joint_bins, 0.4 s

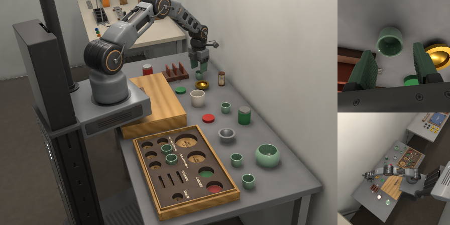R joints -18 62 71 0 47 9, 594 178 866, -1 0 -100, 16 -99 0, 55. Torso joints 581. Base. Camera -351 -1250 1725, 39 74 -55, 86 -51 -7

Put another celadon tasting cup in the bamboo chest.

127 142 116 128 126 129 150 128 128 128 128
